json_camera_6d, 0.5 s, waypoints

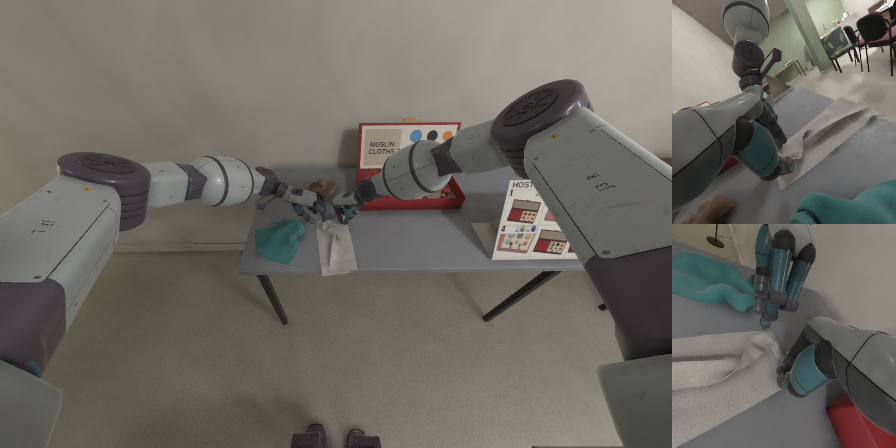R 28 -16 959, 1 67 75, -77 -47 43, 0, tips 20 47 152, 27 62 155, 9 54 86. L -75 -19 903, 39 64 66, -92 20 34, 15, tips 22 -33 153, 23 -83 155, 9 -55 93. Base. Head 0 48. Camera 732, 0 -67 -74
{"right": {"position": [0.028, -0.016, 0.959], "rotation": [-0.636, 0.580, -0.509, -0.772, -0.470, 0.429], "gripper": 0.000, "thumb": [0.020, 0.047, 0.152], "index": [0.027, 0.062, 0.155], "middle": [0.009, 0.054, 0.086]}, "left": {"position": [-0.075, -0.019, 0.903], "rotation": [-0.091, 0.739, -0.667, -0.918, 0.197, 0.344], "gripper": 0.015, "thumb": [0.022, -0.033, 0.153], "index": [0.023, -0.083, 0.155], "middle": [0.009, -0.055, 0.093]}, "base": [0.000, 0.000, 0.000], "head": [0.000, 0.837]}

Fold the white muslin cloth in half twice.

{"right": {"position": [0.028, -0.010, 0.965], "rotation": [-0.636, 0.581, -0.508, -0.772, -0.470, 0.428], "gripper": 0.000, "thumb": [0.020, 0.050, 0.151], "index": [0.026, 0.065, 0.155], "middle": [0.009, 0.054, 0.086]}, "left": {"position": [-0.069, -0.028, 0.933], "rotation": [-0.088, 0.743, -0.664, -0.920, 0.195, 0.340], "gripper": 0.015, "thumb": [0.021, -0.034, 0.153], "index": [0.023, -0.083, 0.155], "middle": [0.009, -0.055, 0.093]}, "base": [0.000, 0.000, 0.000], "head": [0.002, 0.836]}
